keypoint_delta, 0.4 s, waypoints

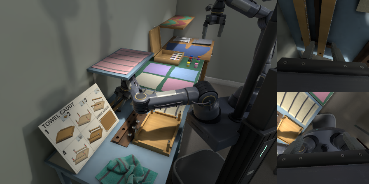R 451 277 1069, 0 100 0, 93 0 38, 110. L -146 749 998, -38 92 -14, 86 29 -43, 45. Base. Camera 794, 0 54 84, 100 0 0

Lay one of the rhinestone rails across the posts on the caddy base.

R500500500500500501500500501 L463498521558489465556527471 B500500500
